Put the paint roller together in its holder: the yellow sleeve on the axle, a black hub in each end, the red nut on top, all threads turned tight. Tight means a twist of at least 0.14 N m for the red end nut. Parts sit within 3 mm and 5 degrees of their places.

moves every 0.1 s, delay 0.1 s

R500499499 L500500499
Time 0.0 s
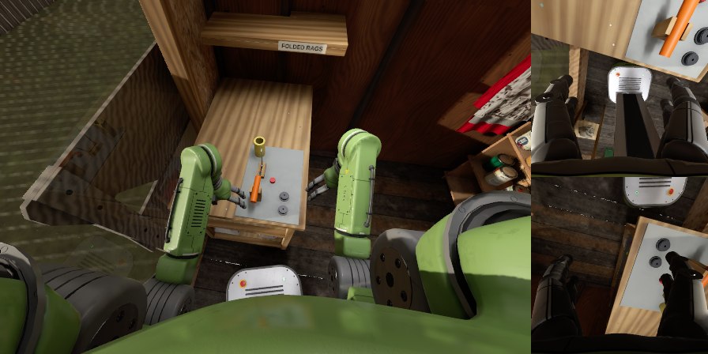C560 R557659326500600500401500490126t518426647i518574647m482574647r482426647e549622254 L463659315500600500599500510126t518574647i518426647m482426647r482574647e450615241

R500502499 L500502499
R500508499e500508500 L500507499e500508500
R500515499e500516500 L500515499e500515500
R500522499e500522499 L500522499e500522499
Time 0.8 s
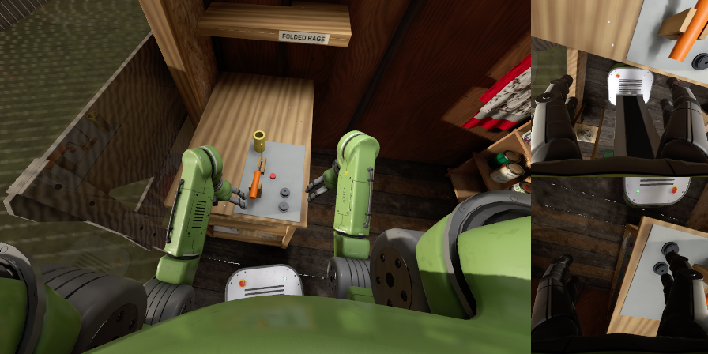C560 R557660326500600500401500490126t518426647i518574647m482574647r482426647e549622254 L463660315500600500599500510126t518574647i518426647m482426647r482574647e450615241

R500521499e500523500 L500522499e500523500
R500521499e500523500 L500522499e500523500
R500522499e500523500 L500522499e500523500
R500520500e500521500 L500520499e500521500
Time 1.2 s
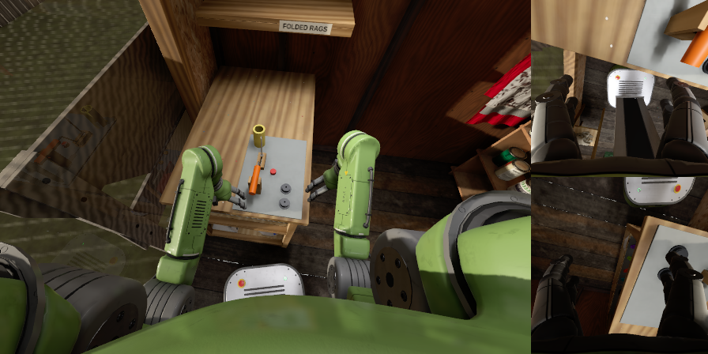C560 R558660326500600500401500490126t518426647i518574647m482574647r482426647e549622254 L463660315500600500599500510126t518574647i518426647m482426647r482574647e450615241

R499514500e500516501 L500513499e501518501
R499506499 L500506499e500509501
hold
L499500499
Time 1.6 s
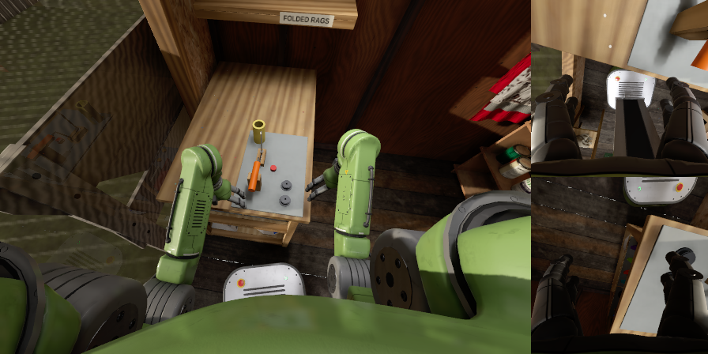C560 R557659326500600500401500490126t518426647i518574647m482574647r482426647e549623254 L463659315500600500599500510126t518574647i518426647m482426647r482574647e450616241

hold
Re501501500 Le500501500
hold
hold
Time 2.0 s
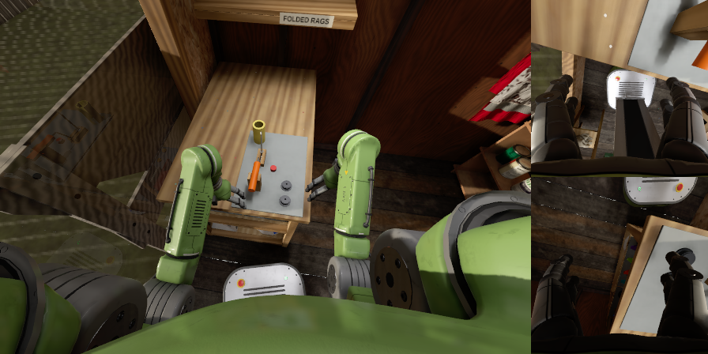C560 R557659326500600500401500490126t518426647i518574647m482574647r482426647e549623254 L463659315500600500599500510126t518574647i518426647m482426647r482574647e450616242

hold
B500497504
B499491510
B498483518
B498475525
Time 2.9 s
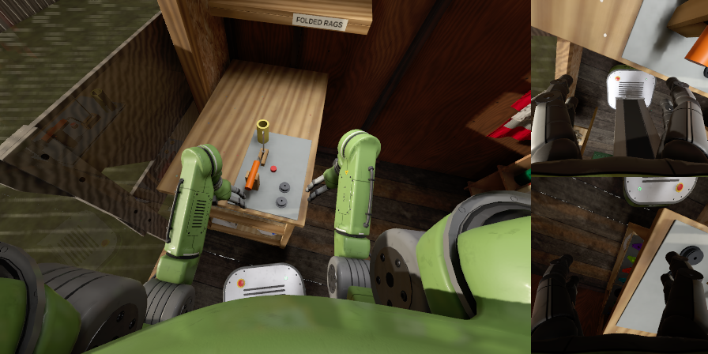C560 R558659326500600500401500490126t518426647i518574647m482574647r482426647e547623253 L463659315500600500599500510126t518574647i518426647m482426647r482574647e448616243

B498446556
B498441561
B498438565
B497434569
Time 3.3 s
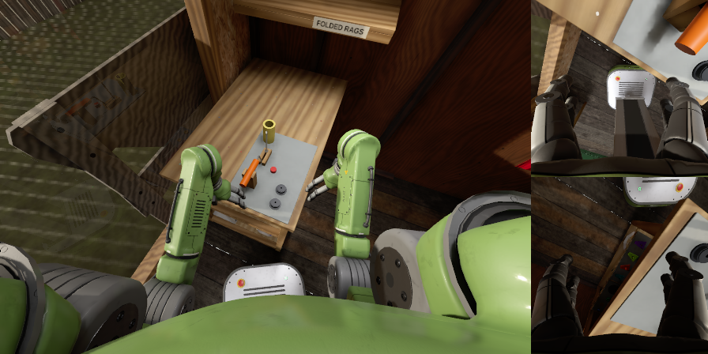C560 R558659326500600500401500490126t518426647i518574647m482574647r482426647e547623253 L463659315500600500599500510126t518574647i518426647m482426647r482574647e448616243

B498432571
R501500500 B498430573
B498429575
B498429575
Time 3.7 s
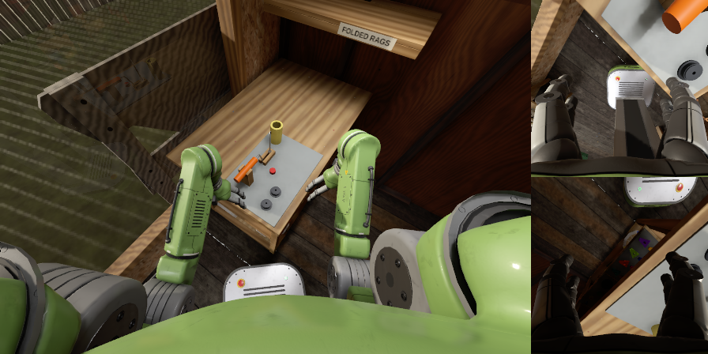C560 R557659326500600500401500490126t518426647i518574647m482574647r482426647e546623253 L463659315500600500599500510126t518574647i518426647m482426647r482574647e447616244

B498429574
B498430572
B497432571
B497435568
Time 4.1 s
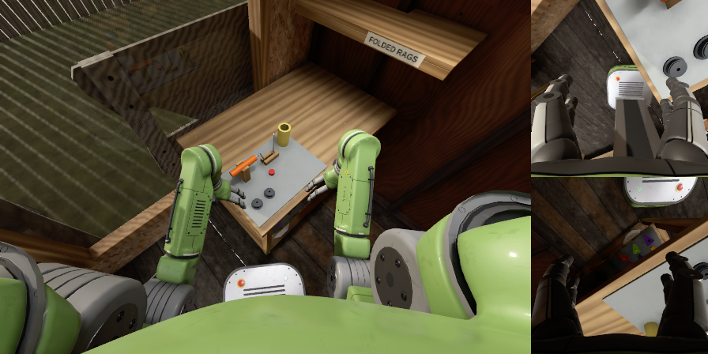C560 R557659326500600500401500490126t518426647i518574647m482574647r482426647e546623253 L463659315500600500599500510126t518574647i518426647m482426647r482574647e447616243

B497439564
L499500500 B498443560
B498447555
B498452550
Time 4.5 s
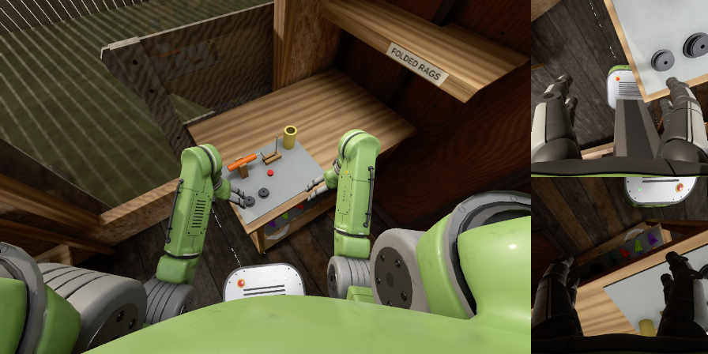C560 R557659326500600500401500490126t518426647i518574647m482574647r482426647e546623254 L463659315500600500599500510126t518574647i518426647m482426647r482574647e447616243

B497458544
B498464538
B498470531
B498477524
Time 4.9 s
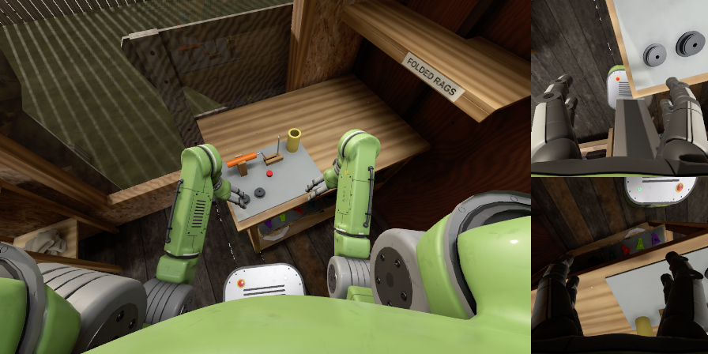C560 R557659326500600500401500490126t518426647i518574647m482574647r482426647e546623254 L462659315500600500599500510126t518574647i518426647m482426647r482574647e448616242

B498485516
B499492509
hold
hold
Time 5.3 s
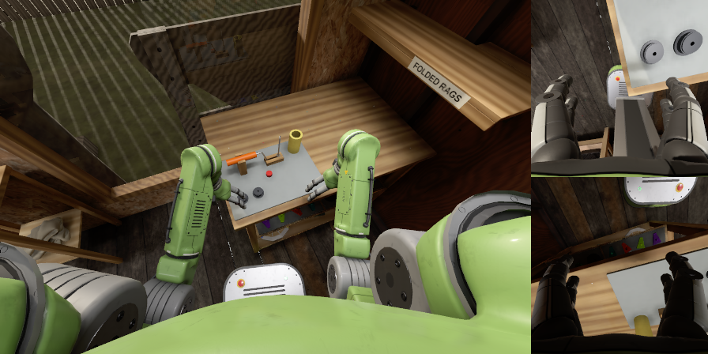C560 R557659326500600500401500490126t518426647i518574647m482574647r482426647e548623254 L462659315500600500599500510126t518574647i518426647m482426647r482574647e449616242

hold
hold
hold
R490501500500496501500t500503500i500498500m500498500r500502500 L500499496500487500500t500497500i500503500m500503500r500497500
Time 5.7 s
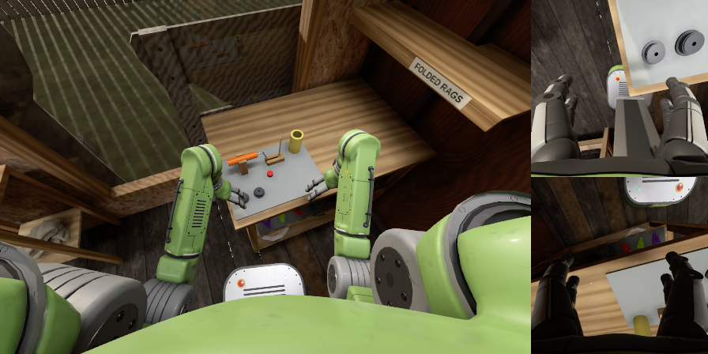C560 R558659326500600500401500490126t518426647i518574647m482574647r482426647e549623254 L463659315500600500599500510126t518574647i518426647m482426647r482574647e450616242

R478502502501492501500t500508500i500492500m500492500r500508500 L498499493500473500500t500492500i500509500m500509500r500491500
R470502503501489501500t500512500i500488500m500488500r500512500 L496500490500462500500t500488500i500512500m500512500r500488500
R467502503501487502500t500510500i500489500m500489500r500511500e499498499 L495500489500457500500t500489500i500511500m500511500r500489500
R466503502501484503500t500508500i500489500m500489500r500511500e499494498 L495500488500454500500t500492500i500511500m500511500r500489500
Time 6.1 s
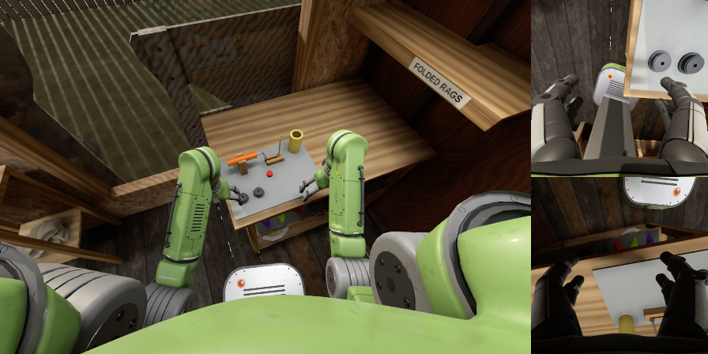C560 R548660327499600500402499478111t518436647i518564647m482564647r482436647e548624254 L462659312500600500588500548111t518564647i518437647m482437647r482563647e450618240

R467503502502482503500t500506500i500489500m500489500r500511500e499495498 L495500488500453501500t500494500i500511500m500511500r500489500e499505491
R467503503503481503500t500505500i500489500m500489500r500511500e499498501 L496500488500453501500t500495500i500511500m500511500r500489500e499503491
R467503503503480503500t500505500i500489500m500489500r500511500 L496500489500453500500t500494500i500511500m500511500r500489500e499500491
R467503503503480503500t500507500i500496500m500496500r500504500 L496500489500453500500t500493500i500511500m500511500r500489500
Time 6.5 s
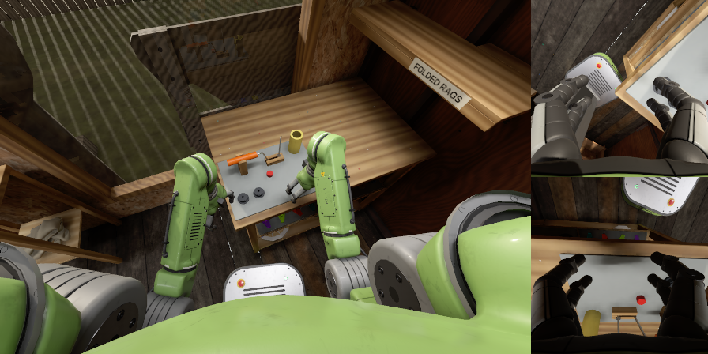C560 R534662328495600502411497454090t518444647i518551647m482551647r482449647e548622254 L460659308500600500538500592090t518555647i518449647m482449647r482551647e449621236

R468503503503479503500t500508500i500496500m500496500r500504500 L496500489499453500500t500492500i500511500m500511500r500489500e499501491
R467503504503479503500t500509500i500497500m500497500r500503500 L496500489500453500500t500492500i500505500m500505500r500495500e499501491
R467503503503480502500t500501500i500493500m500493500r500507500e498503505 L496499489500454500500t500491500i500505500m500505500r500495500e499501490
R468502503504481502500t500510499i500478497m500478497r500522497e498499503 L496500488500454500500t500491500e499503491
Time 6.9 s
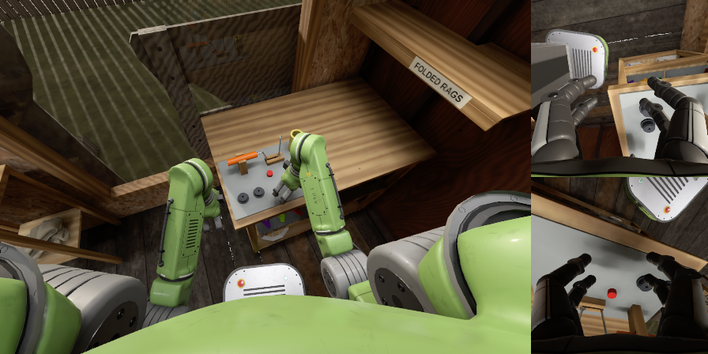C560 R520663330491600504429496429076t518454647i518545647m482545647r482454647e547623257 L458659303500600500472500596070t518546647i518460647m482460647r482540647e449621232

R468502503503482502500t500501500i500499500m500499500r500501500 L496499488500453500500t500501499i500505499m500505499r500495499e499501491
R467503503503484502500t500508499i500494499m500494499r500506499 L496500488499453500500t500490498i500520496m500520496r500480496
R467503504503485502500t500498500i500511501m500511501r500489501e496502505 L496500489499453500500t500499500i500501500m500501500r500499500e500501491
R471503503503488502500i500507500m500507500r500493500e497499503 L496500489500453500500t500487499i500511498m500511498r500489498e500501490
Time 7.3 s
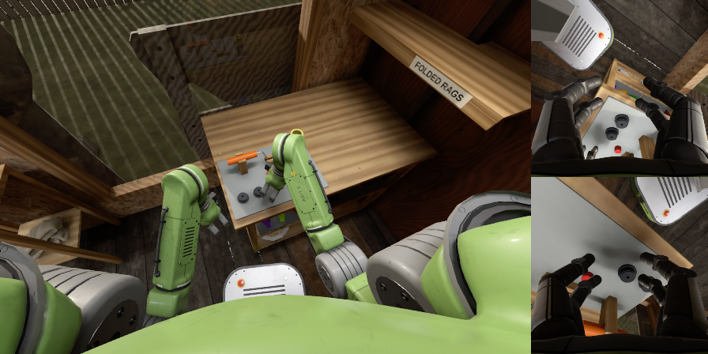C560 R507664332488599505449499414061t518459646i518536646m482536646r482464646e544623260 L457658299500600500419500558051t518538646i518471645m482471645r482529645e448622228

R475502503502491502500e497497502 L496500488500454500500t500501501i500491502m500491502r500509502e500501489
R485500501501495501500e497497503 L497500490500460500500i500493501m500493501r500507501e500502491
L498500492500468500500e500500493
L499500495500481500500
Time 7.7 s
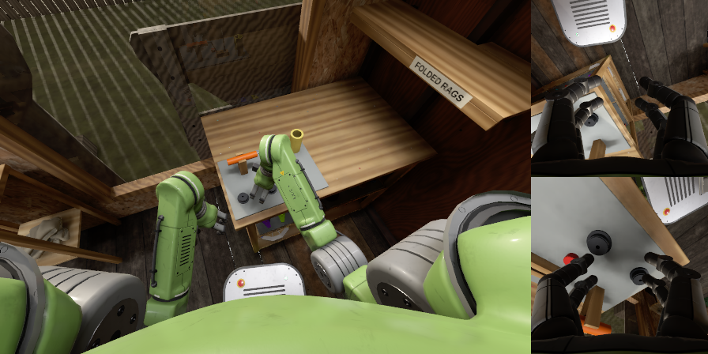C560 R498665333486599506459500409071t518457647i518543647m482543647r482457647e542621263 L455658295500600500400500501055t518536647i518466647m482466647r482534647e449622223

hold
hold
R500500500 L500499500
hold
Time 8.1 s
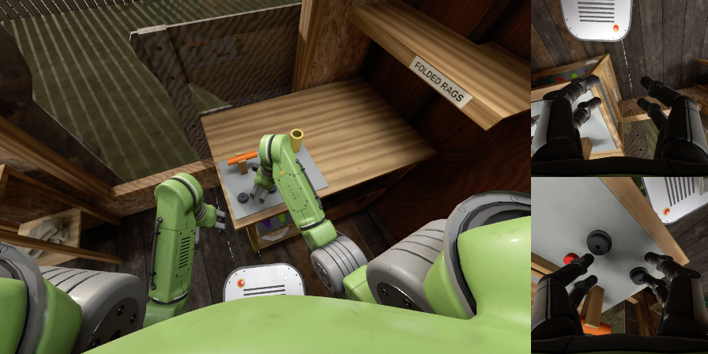C560 R498665333486599506459500409071t518457647i518543647m482543647r482456647e542621263 L455658294500600500401500490058t518537647i518464647m482464647r482537647e448622222

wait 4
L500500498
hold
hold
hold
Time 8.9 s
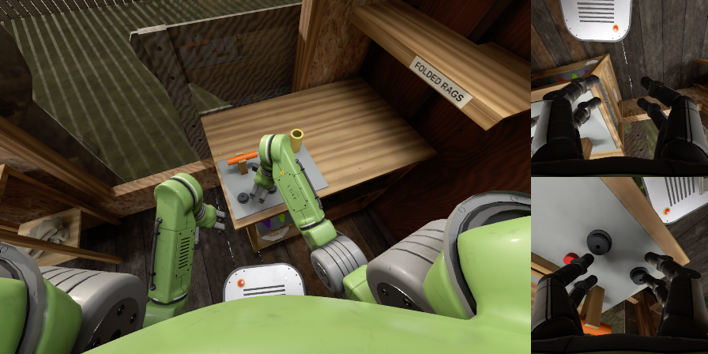C560 R498665333486599506459500409071t518457647i518543647m482543647r482456647e542621263 L455658294500600500401500490058t518537647i518463647m482463647r482537647e448622222

R513500503t500506500i500494500m500494500r500506500 L501499500
R526500508t500511500i500489500m500489500r500511500
R531500509t500504500i500493500m500493500r500507500
R528500508t500514497i500479496m500479496r500521496
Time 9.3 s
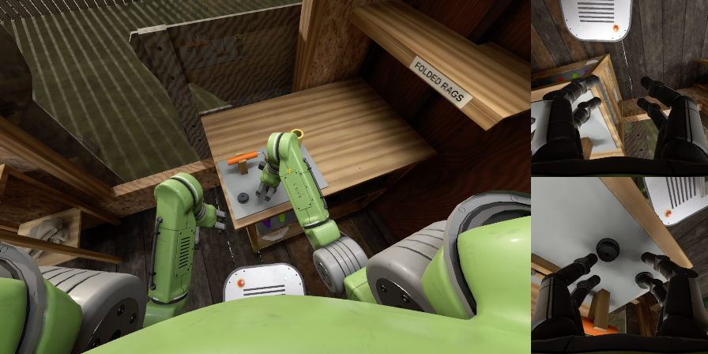C560 R505665335485599506459500409057t518464647i518537647m482537647r482463647e543621262 L455658294500600500400500490058t518537647i518463647m482463647r482537647e449622222

R518500505t500503500i500497500m500497500r500503500
Rt500508499i500490499m500490499r500510499
Rt500497502i500506502m500506502r500494502
Rt500498501r500496501
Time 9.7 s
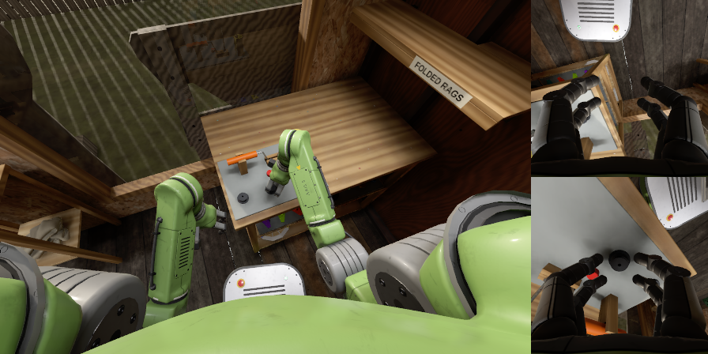C560 R511665337485599506459499409040t518471646i518527646m482527646r482473646e544621262 L455658294500600500400500490058t518537647i518463647m482463647r482537647e448622222

R500499499
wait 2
R500499499
hold
R500499499
hold
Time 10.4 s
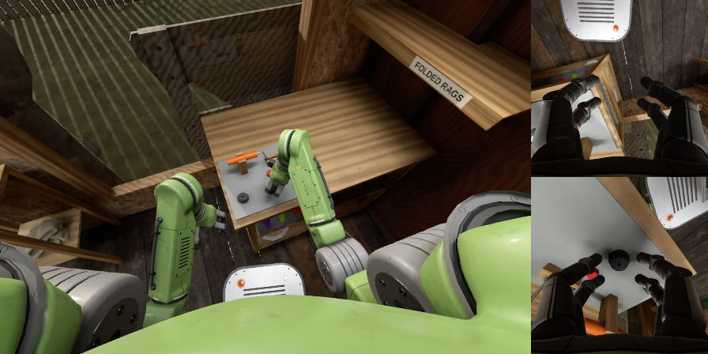C560 R511665337486599506459500409048t518468647i518532647m482532647r482468647e544621262 L455658294500600500400500490058t518537647i518463647m482463647r482537647e448622222

hold
R501513499501500500500
R501527500t500503500i500497500m500497500r500503500
R501530500t500509500i500491500m500491500r500508500
R500522500t500504499i500495499m500495499r500505499
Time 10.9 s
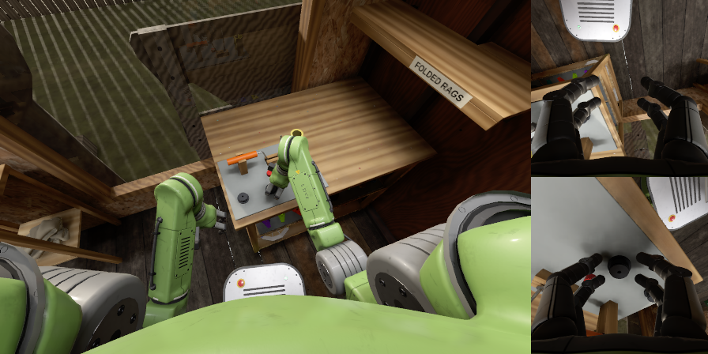C560 R511672337486599507459500409045t518470647i518531647m482531647r482470647e544623261 L455658294500600500400500490058t518537647i518463647m482463647r482537647e448622222

R500512499t500513496i500481495m500481495r500519495
Rt500504500i500496500m500496500r500503500
Rt500503500i500495499m500493499r500506499
Rt500510497i500485495m500478493r500521493
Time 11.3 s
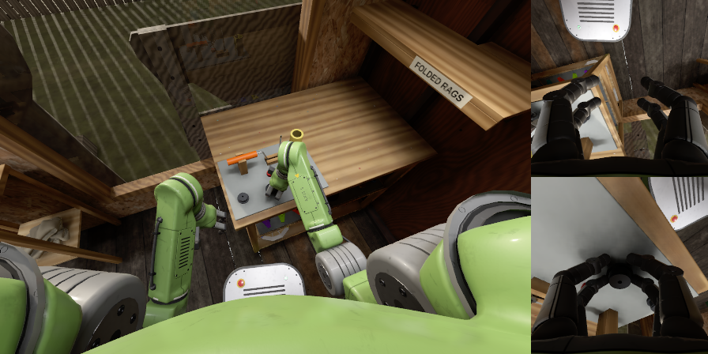C560 R511676337486599507459500409023t518480645i518519645m482524646r482475646e545625261 L455658294500600500400500490058t518537647i518463647m482463647r482537647e448622222

Rt500521490i500471485m500465483r500535484
Rt500516493i500477489m500469486r500531487
Rt500489505i500516507m500498501r500503501
hold
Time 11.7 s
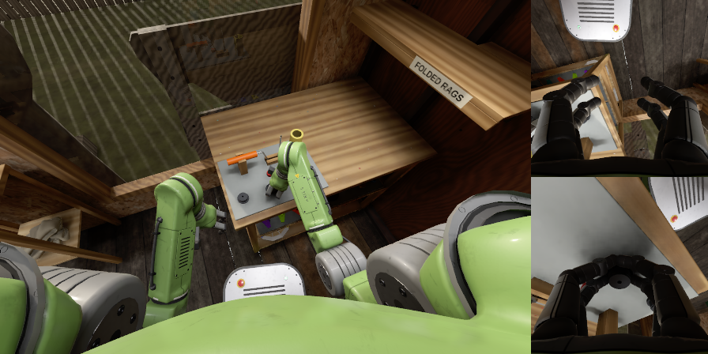C560 R511676337486599507459500409000t518491641i518503639m482522646r482476646e545625261 L455658294500600500400500490058t518537647i518463647m482463647r482537647e448622222

R500498499i500517507r500504501
R501487501m500496500r500505500
R502473506m500495499r500506499
R504458516m500494499r500507499
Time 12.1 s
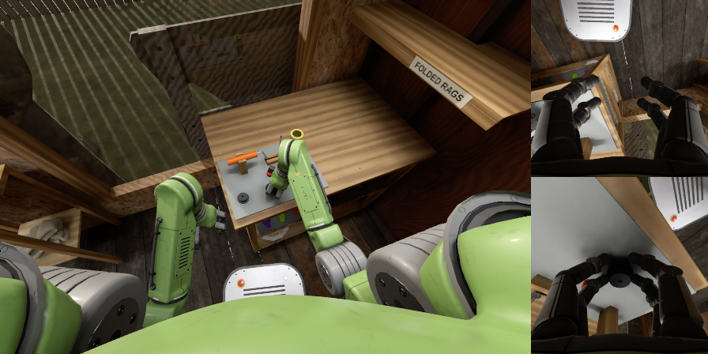C560 R511672338486599507459500409025t518479647i518520647m482525648r482476648e545625261 L455658294500600500400500490058t518537647i518463647m482463647r482537647e448622222

R506449525m500493498r500507498
R507445533m500492498r500507498
R509447537r500508498
R510449539m500491497r500508497
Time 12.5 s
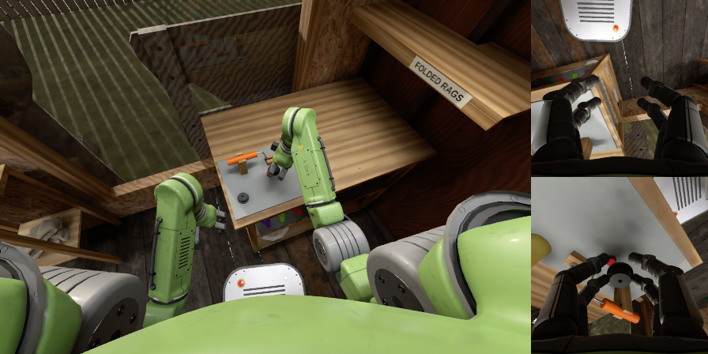C560 R513652349485599507459500409026t518479647i518521647m482525648r482476648e542616272 L455658294500600500400500490058t518537647i518463647m482463647r482537647e448622222

R510451541m500490497
R510454543r500509497
R510460541m500489497
R509476533m500489496r500510497
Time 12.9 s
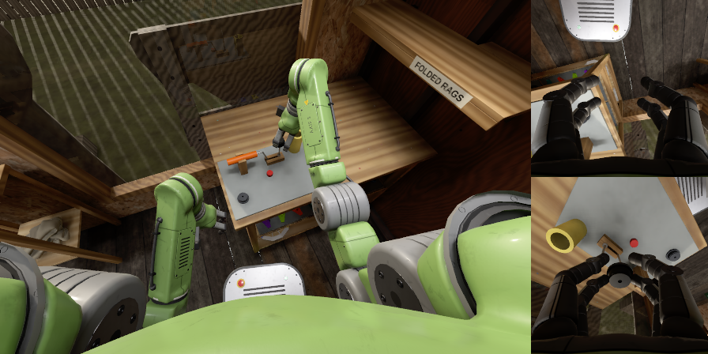C560 R518633366486599506459500409026t518479647i518521647m482524647r482476647e540601289 L455658294500600500400500490058t518537647i518463647m482463647r482537647e448622222

R506492522m500488496r500511497
R504500510
Rm500488496r500512496
hold
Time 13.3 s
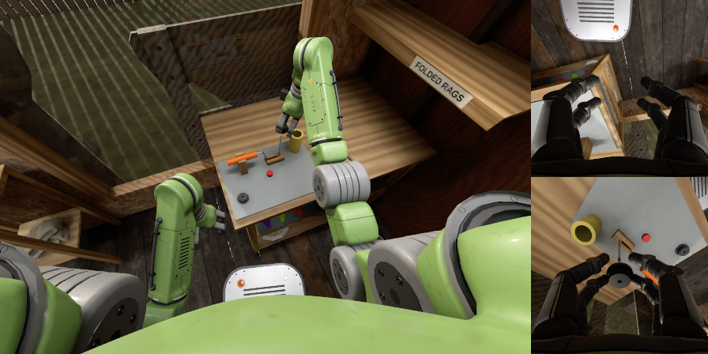C560 R520629374486599506459500409026t518479647i518521647m482523647r482476647e540595299 L455658293500600500400500490058t518537647i518463647m482463647r482537647e448622221

Rm500487496r500513496
Rr500514496
Rm500486496
R499500500
R499500499m500485496r500515496
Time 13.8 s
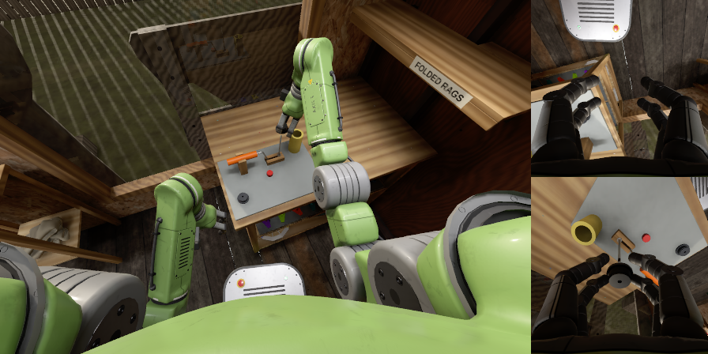C560 R520629374486599507459500409026t518479647i518521647m482523647r482476647e540595299 L455658294500600500400500490058t518537647i518463647m482463647r482537647e448622222

hold
Rm500484496r500516496
Rm500484495r500516495
Rr500517495
R501505500m500483495
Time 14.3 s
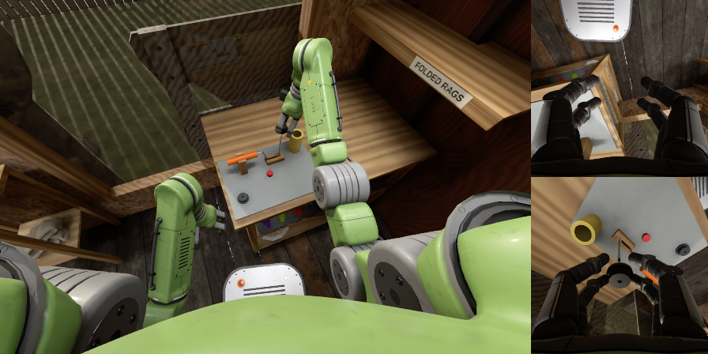C560 R519629374486599507459500409026t518479647i518521647m482523647r482476647e540595299 L455658294500600500400500490058t518537647i518463647m482463647r482537647e448622222

R501515500r500518494
R501521499m500482494
R501522499r500519494e501511496
R500519499
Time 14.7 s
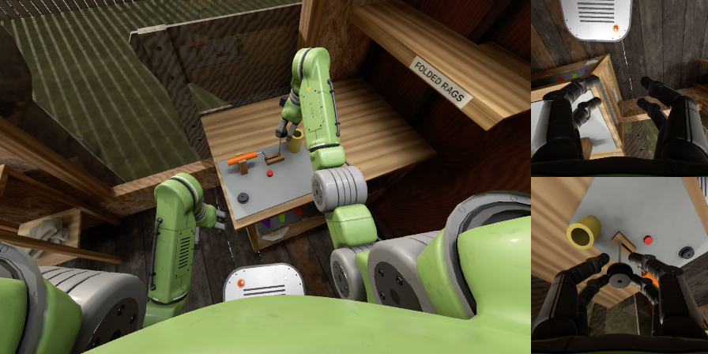C560 R520636374486599507459500409026t518479647i518521647m482523647r482477647e540599298 L455658294500600500400500490058t518537647i518463647m482463647r482537647e448622222

R500517499m500481494
R500513498r500520493
R500506499m500480493
R500501499
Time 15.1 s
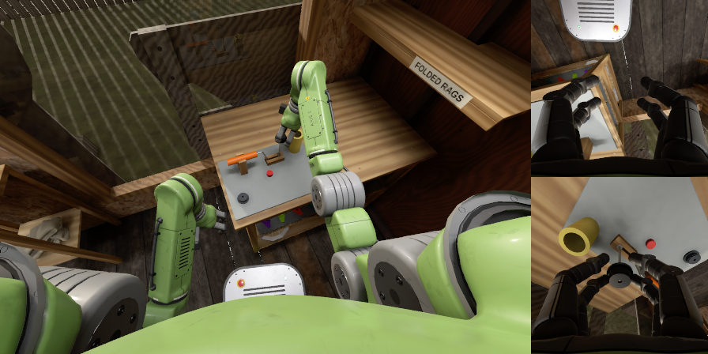C560 R520642374486599507459500409026t518479647i518521647m482523647r482477647e541603297 L455658294500600500400500490058t518537647i518463647m482463647r482537647e448622222

Rr500521493
Rm500479493
Rm500479492r500521492
Rm500478492r500522492
hold
R501498499
Rm500477492r500523492
hold
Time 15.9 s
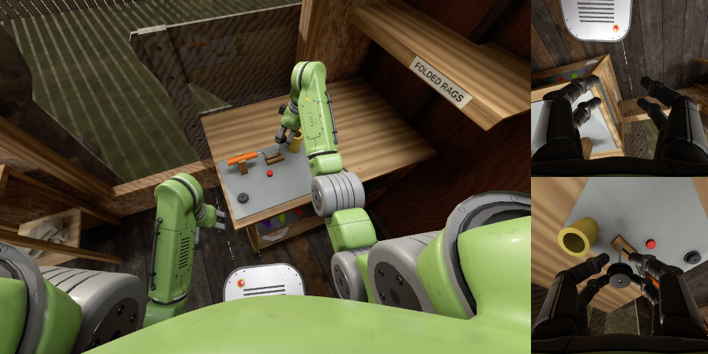C560 R520642374486599507459500409026t518479647i518521647m482523647r482477647e541603297 L455658294500600500400500490058t518537647i518463647m482463647r482537647e448622222

Rm500477491r500523491
R500501499m500476491r500524491
R500511499
R500522499500500501500
R500533499m500475491r500525491
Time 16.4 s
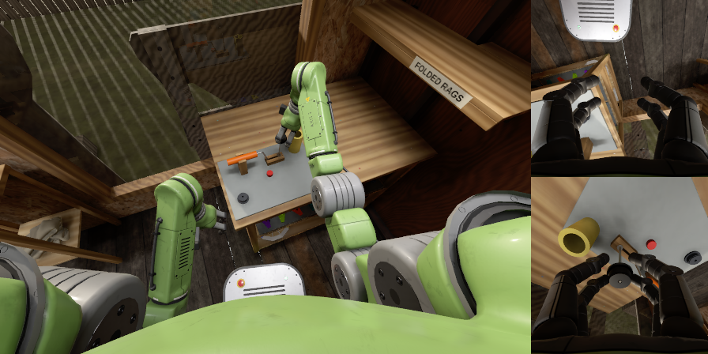C560 R520644374486599507459501409026t518479647i518521647m482523647r482477647e541604297 L455658294500600500400500490058t518537647i518463647m482463647r482537647e448622222

R500539499501500502500m500475490
R500541498r500525490
R501538498m500474490r500526490
R501529498501500501500
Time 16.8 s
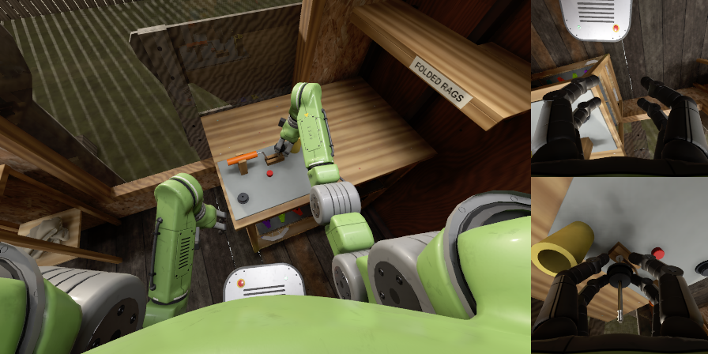C560 R520659374484598507459500409026t518479647i518521647m482523647r482477647e541612295 L455658294500600500400500490058t518537647i518463647m482463647r482537647e448622222

R500518499t500497500i500503500m500476490r500523490
R500508499t500492500i500509500m500482492r500517492
R500502499t500488500i500513500m500488493r500511493
Rm500490494r500510494
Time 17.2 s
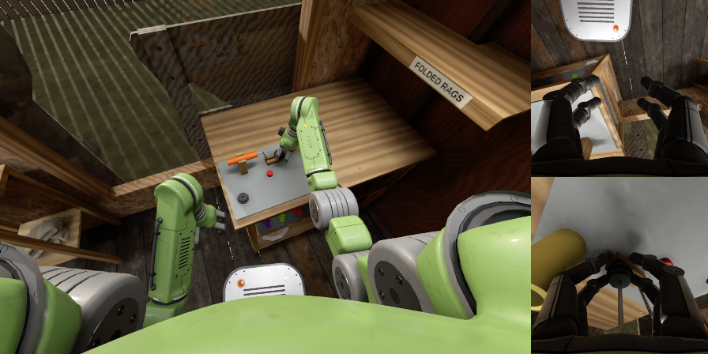C560 R520668374483598507459500409032t518476647i518524647m482523647r482477646e542616293 L455658294500600500400500490058t518537647i518463647m482463647r482537647e448622222

Rm500492495r500508496
Rm500494497r500506498
Rm500496498r500505499
Rm500498499r500503499
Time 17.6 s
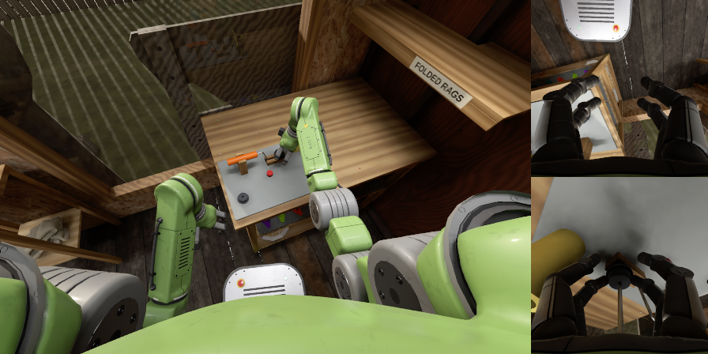C560 R520668374483598508459500409051t518466647i518534647m482524644r482476644e542616293 L455658294500600500400500490058t518537647i518463647m482463647r482537647e448622222

Rm500499500r500501500
Rm500501501r500500501
Rm500503501r500498501
Rm500504501r500497501
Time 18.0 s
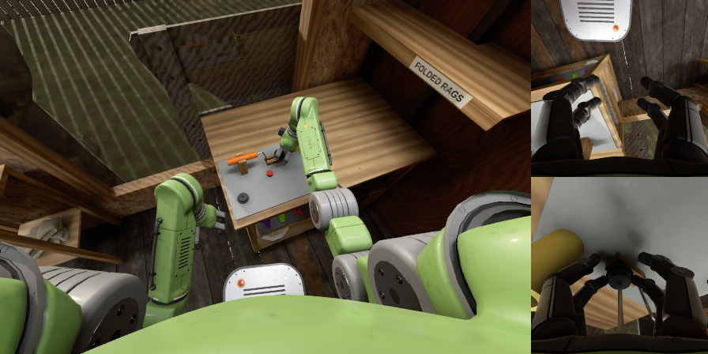C560 R520668374483598508459500409052t518466647i518534647m482525644r482475645e542616293 L455658294500600500400500490058t518537647i518463647m482463647r482537647e448622222

Rm500506502r500494501
Rm500507502r500493501
Rr500494501
hold
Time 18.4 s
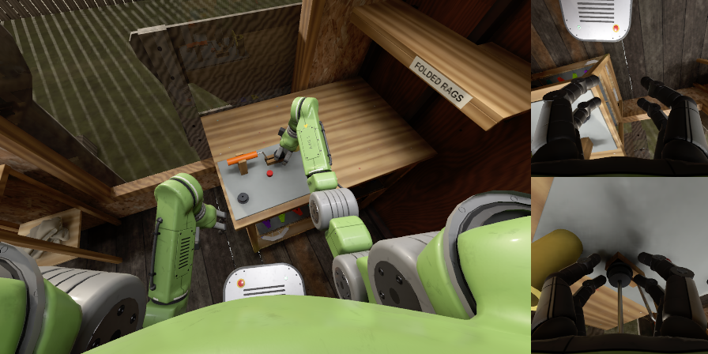C560 R520668374483598508459500409052t518466647i518534647m482531646r482470646e542616293 L455658294500600500400500490058t518537647i518463647m482463647r482537647e448622222

hold
R500485499
R500468499
R500451500
